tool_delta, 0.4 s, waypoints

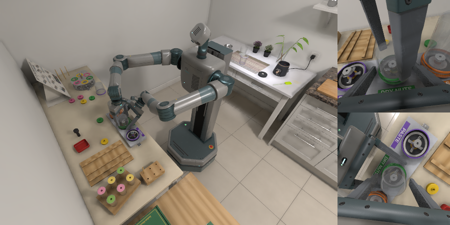R -333 961 845, 1 100 0, -44 0 -90, 98. L -331 1008 847, -64 57 -51, -62 1 78, 110. Base. Camera 1048, 0 72 69, 100 0 0

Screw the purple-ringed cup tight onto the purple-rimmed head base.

R499499471500500500500 L501499468501500500500 B500500500
